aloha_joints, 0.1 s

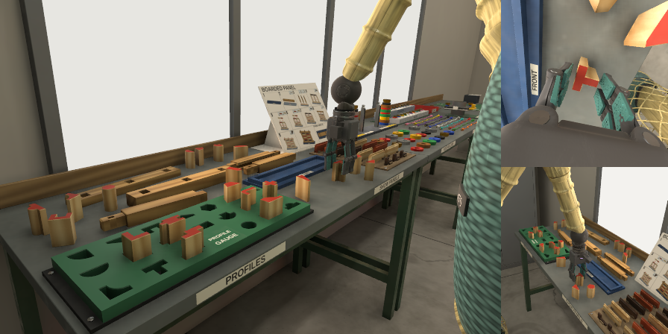R joints 164 30 -32 131 -40 -24 -70, 443 -533 47, 0 0 -100, -92 38 0, 50. Torso joints 549. Base. Camera 300 518 354, 37 -88 -29, -92 -39 1
[2.861, 0.525, -0.555, 2.282, -0.701, -0.415, -1.223, 0.45, 0.549, 0.000, 0.000, 0.000]

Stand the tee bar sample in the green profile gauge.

[2.861, 0.525, -0.556, 2.282, -0.702, -0.415, -1.223, 0.24, 0.549, 0.000, 0.000, 0.000]
